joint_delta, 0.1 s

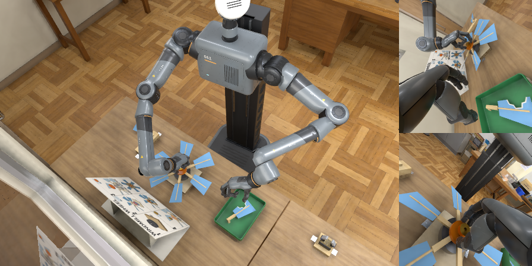R joints 70 23 -80 46 -71 98 38, 506 -35 107, 0 2 -100, -100 8 0, 35, tips 17 21 123, 26 73 124, 6 73 125, -13 40 67. L joints 7 74 -18 119 88 -46 -60, 528 275 170, 40 4 -92, -17 99 -3, 63, tips 16 -7 123, 27 -86 125, 6 -86 125, -13 -40 67. Torso joints 681. Base. Camera 948 499 1397, -42 -36 -83, -52 85 -10

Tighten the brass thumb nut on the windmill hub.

R551446439476429557300501t500500500i500501500m500500500r500500500 L500500500500500500500501t500500500i500500500m500500500r500500500 B500500500
